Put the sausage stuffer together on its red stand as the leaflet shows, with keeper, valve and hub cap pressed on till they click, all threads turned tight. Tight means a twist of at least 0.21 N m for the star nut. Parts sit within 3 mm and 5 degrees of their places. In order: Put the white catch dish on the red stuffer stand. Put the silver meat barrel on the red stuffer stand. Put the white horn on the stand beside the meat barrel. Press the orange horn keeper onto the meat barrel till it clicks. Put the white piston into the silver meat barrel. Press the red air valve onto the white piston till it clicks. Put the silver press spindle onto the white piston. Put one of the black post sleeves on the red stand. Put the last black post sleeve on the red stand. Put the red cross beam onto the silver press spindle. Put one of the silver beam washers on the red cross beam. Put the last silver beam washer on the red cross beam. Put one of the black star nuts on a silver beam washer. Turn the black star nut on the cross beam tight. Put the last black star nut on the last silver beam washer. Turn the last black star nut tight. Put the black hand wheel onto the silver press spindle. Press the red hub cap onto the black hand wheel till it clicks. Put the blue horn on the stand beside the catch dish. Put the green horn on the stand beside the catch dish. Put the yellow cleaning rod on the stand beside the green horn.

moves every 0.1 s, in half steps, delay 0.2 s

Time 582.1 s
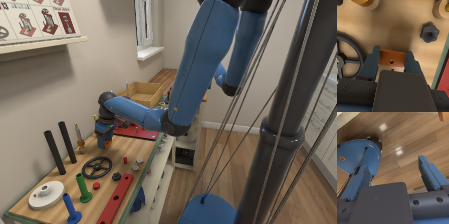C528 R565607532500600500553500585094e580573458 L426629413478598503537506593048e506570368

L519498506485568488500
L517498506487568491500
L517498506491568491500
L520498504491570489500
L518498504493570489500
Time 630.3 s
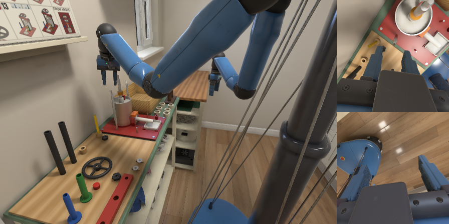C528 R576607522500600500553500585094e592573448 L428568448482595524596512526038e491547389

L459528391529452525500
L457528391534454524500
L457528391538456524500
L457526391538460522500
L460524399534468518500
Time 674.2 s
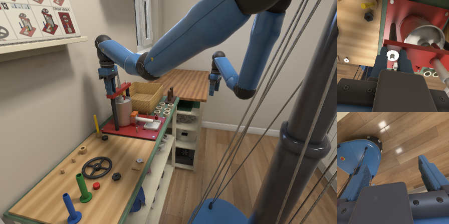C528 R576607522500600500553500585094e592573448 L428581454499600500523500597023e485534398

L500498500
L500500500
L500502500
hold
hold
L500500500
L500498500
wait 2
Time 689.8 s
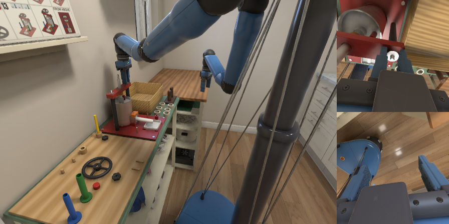C528 R565607540500600500553500585094e581573466 L438581496501600500523500597023e482525430

L500498498
hold
L500498500
L500500500
L500502500
hold
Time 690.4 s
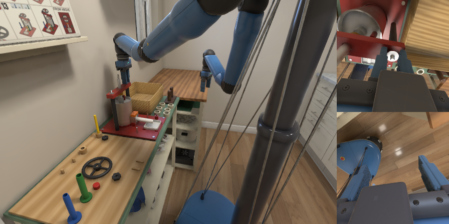C528 R565607540500600500553500585094e581573466 L438581495501600500523500597023e482525429

hold
L500502500500500500510
L500502500500500500508
hold
hold
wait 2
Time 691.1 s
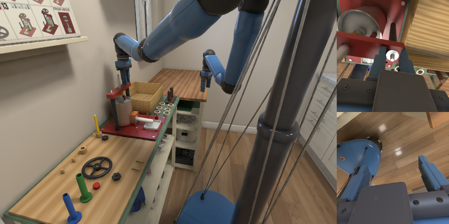C528 R565607540500600500553500585094e581573466 L437581495501600500523500597031e482525429

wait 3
L500498498
L500480498
L502462498502498500514
L513464487508498505500
L525476473511498507500
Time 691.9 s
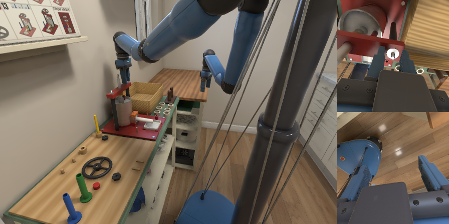C528 R565607540500600500553500585094e581573466 L437578495501600500522500597031e482526429

L529490455515494510500
L528500441519492512500
L528510431521492514500
L527520412523488514500
L525530394523484514500
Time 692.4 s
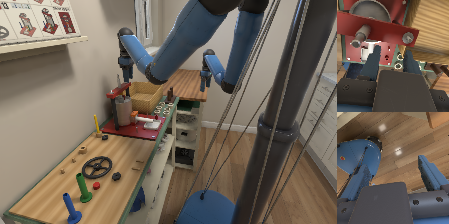C528 R565607540500600500553500585094e581573466 L444574485491599514518488598045e490545418

L520536386519484514500
L517540381513482511500
L513544381507482509500
L509546380501482506500
L505548380496482502500
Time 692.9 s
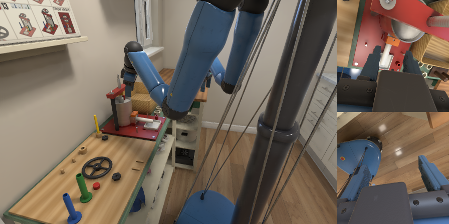C528 R565607540500600500553500585094e581573466 L450583455476593528506472596045e506567388

L503550378490482497500
L501552377487482495500
L501554377485484490500
L501554379483486486500
L501554379484488484500
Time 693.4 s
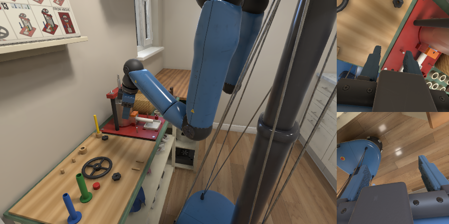C528 R565607540500600500553500585094e581573466 L451597422473595518490479597045e522573367

L499556379484490482500
L499556381486490480500
L498556389490492481500
L499554399492494483500
L499548415493496487500
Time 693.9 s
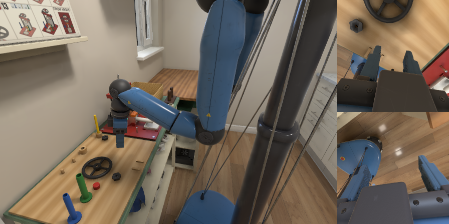C528 R565607540500600500553500585094e581573466 L451612389488599504478493597045e530573362

L497542431497498490500
L497534449499498492500
L498526466499500494500
L498514484498500496500
L498504496
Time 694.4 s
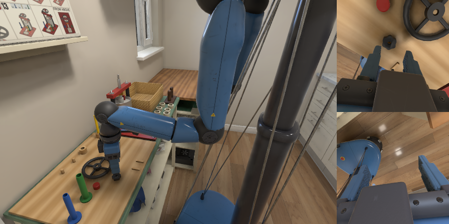C528 R565607540500600500553500585094e581573466 L450624369499600501475499597045e530574363

L500500500498500500500
hold
L502502500
L500512498500496500500
L500524498500490500500
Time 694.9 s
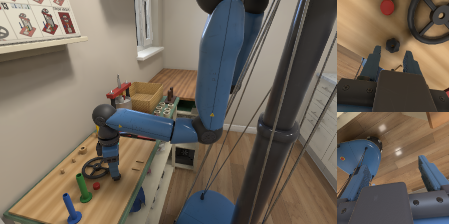C528 R565607540500600500553500585094e581573466 L450625369500600500474500597045e529574363

L500532500
L500538500
L500532500
L500522500
L500512500
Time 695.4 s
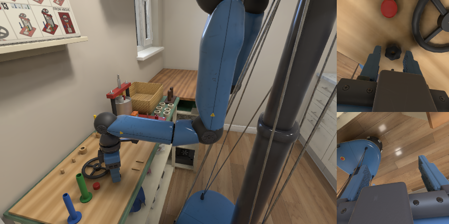C528 R565607540500600500553500585094e581573466 L450633369500600500470500595045e530574363

L500504500500500500460
L500500500500500500460
L500500500500500500460
L500500500500500500462
hold
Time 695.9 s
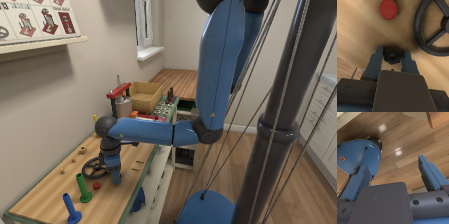C528 R565607540500600500553500585094e581573466 L450635369500600500470500595032e530574363

hold
L500498500
L500482504500498502500
L499462510499498506500
L499452530502494514500
L500450554504488521500
L501448583509484525500
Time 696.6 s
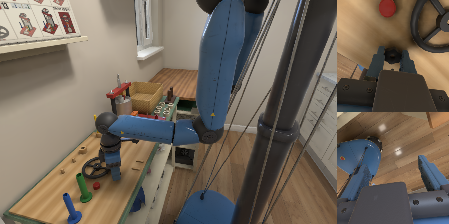C528 R565607540500600500553500585094e581573466 L450631370498600500469499595032e531573363

L499442602517480530500
L500440611525476529500
L500440617533472526500
L499440621540468520500
L499442621545466513500
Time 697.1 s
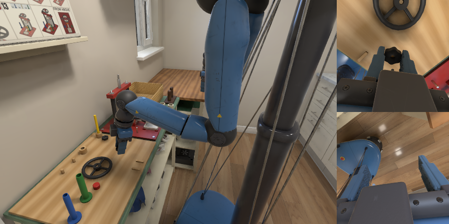C528 R565607540500600500553500585094e581573466 L450616393474596509456480588032e539573358

L499442621548466503500
L499442621547464493500
L497442620542462484500
L497444620537462476500
L495446618529460469500
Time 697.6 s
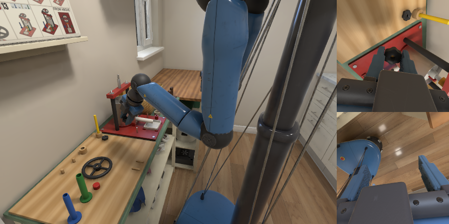C528 R565607540500600500553500585094e581573466 L450600425459585533434447554032e534573358

L496448616520460466500
L494448614510458463500
L490448610500458460500
L487450607490460461500
L483452605482462462500
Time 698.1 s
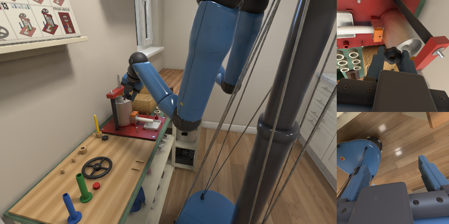C528 R565607540500600500553500585094e581573466 L449586457469587538408462512032e513571380

L480454594477466467500
L477458582477472473500
L474464570478480480500
L472470557480484484500
L473480543483488488500
